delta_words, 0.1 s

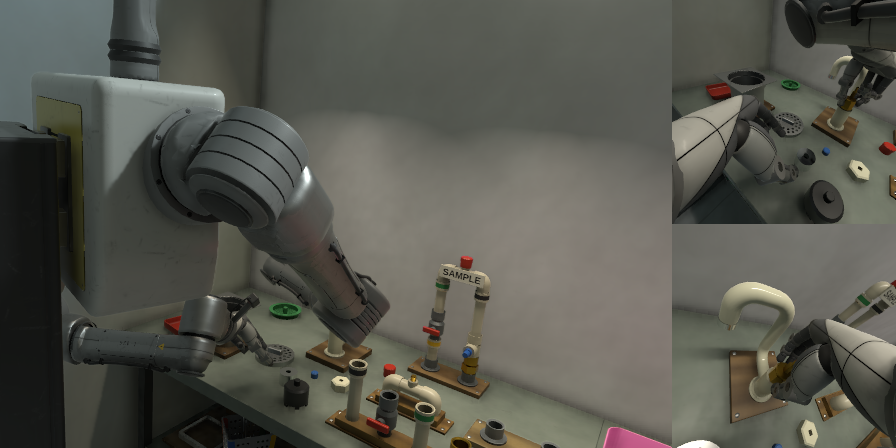R 54 523 1184, 4 100 6, 94 -5 34, 35, tips 14 25 134, 26 76 135, 7 76 135, -11 44 71. L -104 543 1024, 63 74 24, 36 0 -93, 33, tips 13 -17 134, 16 -84 135, 6 -47 80, -11 -44 71. Base. Camera 633, 2 23 97, 100 -9 0

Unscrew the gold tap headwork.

R near 1 tipnear 1 close 4t501503500i500497500m500497500r500500500 L right 0 close 1t500501500m500500499r500500499 B500500500
